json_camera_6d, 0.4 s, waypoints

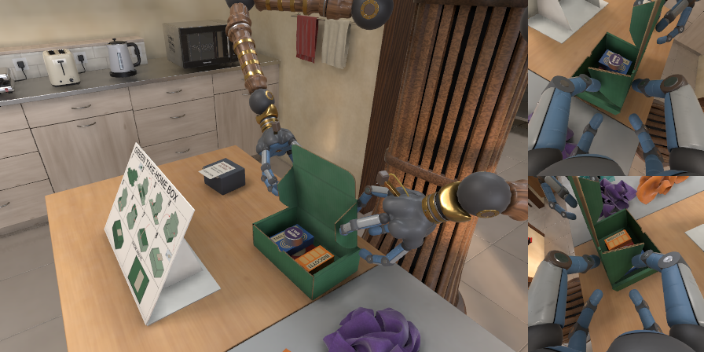R 76 24 1015, 29 92 -26, -67 39 63, 84, tips 0 -52 179, 52 0 179, 0 52 179, -52 0 179. L 234 131 826, -56 35 75, -13 -93 33, 84, tips 0 52 179, 51 0 179, 0 -52 179, -52 0 179. Base. Camera 1487, -1 -87 -50
{"right": {"position": [0.076, 0.024, 1.015], "rotation": [-0.678, 0.006, -0.735, -0.674, 0.393, 0.626], "gripper": 0.084, "thumb": [0.000, -0.052, 0.179], "index": [0.052, 0.000, 0.179], "middle": [0.000, 0.052, 0.179], "ring": [-0.052, 0.000, 0.179]}, "left": {"position": [0.234, 0.131, 0.826], "rotation": [-0.815, -0.089, -0.572, -0.132, -0.934, 0.333], "gripper": 0.084, "thumb": [0.000, 0.052, 0.179], "index": [0.051, 0.000, 0.179], "middle": [0.000, -0.052, 0.179], "ring": [-0.052, 0.000, 0.179]}, "base": [0.000, 0.000, 0.000]}

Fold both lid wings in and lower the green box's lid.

{"right": {"position": [0.044, 0.054, 1.011], "rotation": [-0.682, 0.317, -0.660, -0.604, 0.266, 0.752], "gripper": 0.084, "thumb": [0.000, -0.052, 0.179], "index": [0.055, -0.001, 0.180], "middle": [0.000, 0.052, 0.178], "ring": [-0.052, 0.000, 0.179]}, "left": {"position": [0.207, 0.164, 0.816], "rotation": [-0.901, 0.168, -0.400, -0.316, -0.885, 0.342], "gripper": 0.084, "thumb": [0.000, 0.052, 0.179], "index": [0.055, 0.001, 0.180], "middle": [0.000, -0.051, 0.179], "ring": [-0.051, 0.000, 0.178]}, "base": [0.000, 0.000, 0.000]}
